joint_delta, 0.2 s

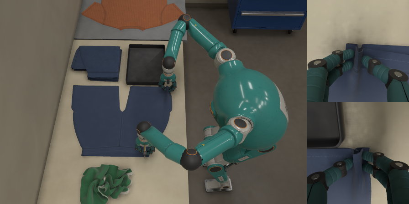R joints 120 80 -85 130 -83 80 75, 411 -194 18, 0 0 -100, -100 0 0, 14, tips 0 -16 145, 12 15 146, -12 15 146. L joints 132 72 -105 100 -74 73 49, 539 229 19, -1 0 -100, 100 -1 -1, 13, tips 0 15 146, 12 -14 146, -12 -16 147. Torso joints 337. Base. Camera 491 1074 1651, 0 -58 -81, -100 0 0

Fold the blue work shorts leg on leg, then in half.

R497497498495499500497486t500504500i500496500m500496500 L496496499494499498497490t500494499i500505500m500505500 B500500500
